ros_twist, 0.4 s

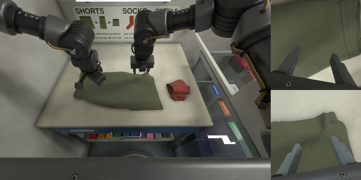R 579 -32 234, 25 0 -97, 3 -100 0, 60. L 504 202 233, 26 12 -96, 57 78 25, 60. Base. Head 0 54. Camera 123 -1 696, 58 0 -81, 0 -100 0

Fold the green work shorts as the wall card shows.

right_twist: {linear: {x: 0.022, y: 0.078, z: -0.013}, angular: {x: 0.00, y: -0.09, z: 0.01}}
right_gripper: {position: 0.060}
left_twist: {linear: {x: -0.059, y: -0.063, z: -0.004}, angular: {x: -0.23, y: -0.19, z: 0.42}}
left_gripper: {position: 0.060}
cmd_vel: {linear: {x: 0.000, y: 0.000}, angular: {z: 0.000}}
head: {pan: 0.00, tilt: 0.00}
